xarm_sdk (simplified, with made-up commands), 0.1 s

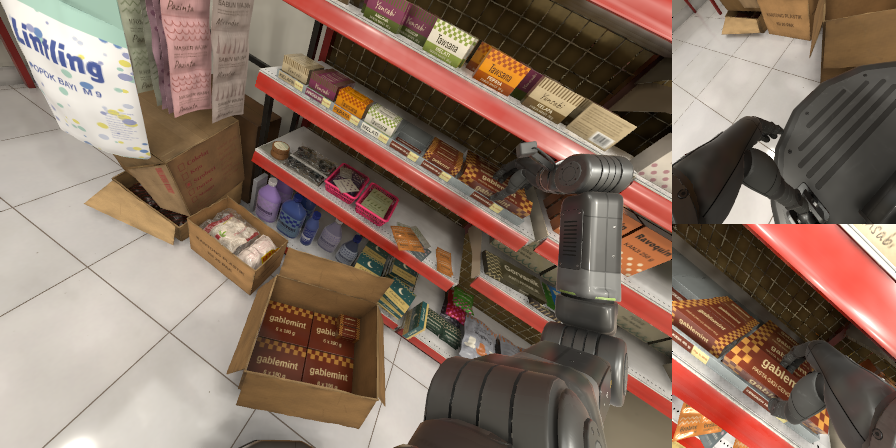R 263 -795 809, 14 -27 -95, 39 -87 31, 45, tips 16 18 124, 23 78 125, 6 77 125, -10 43 56, -22 42 51. L 170 131 304, -35 -13 -93, -91 28 31, 96, tips 15 12 123, 21 -106 124, 4 -106 125, -13 -107 122, -28 -104 102. Base. Head -48 29. Camera 286 -70 1048, 30 -65 -70, -66 -67 34
right.set_servo_cartesian([262.7, -795.2, 808.6, 162.1, -1.1, 24.4])
right.set_gripper_position(399)
right.move_thumb(15.5, 17.6, 124.3)
right.move_index(23.0, 78.3, 125.3)
right.move_middle(6.2, 76.8, 124.9)
right.move_ring(-9.9, 42.7, 55.8)
right.move_little(-21.8, 41.5, 51.1)
left.set_servo_cartesian([169.9, 130.8, 304.4, 161.7, -12.6, -103.3])
left.set_gripper_position(850)
left.move_thumb(15.1, 12.0, 123.1)
left.move_index(21.1, -105.7, 124.2)
left.move_middle(4.0, -106.2, 125.3)
left.move_ring(-12.5, -106.9, 121.6)
left.move_little(-28.1, -104.4, 102.2)
base.move(0.0, 0.0, 0.0)
head.move(-48.1, 28.5)

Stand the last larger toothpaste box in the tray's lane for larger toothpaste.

right.set_servo_cartesian([262.4, -793.2, 810.3, 162.1, -1.2, 24.4])
right.set_gripper_position(489)
right.move_thumb(15.5, 13.6, 124.3)
right.move_index(24.0, 84.3, 125.3)
right.move_middle(6.3, 82.1, 124.9)
right.move_ring(-9.9, 39.7, 60.8)
right.move_little(-21.8, 40.5, 54.1)
left.set_servo_cartesian([170.2, 130.8, 304.4, 161.7, -12.6, -103.3])
base.move(0.2, 0.1, 0.0)
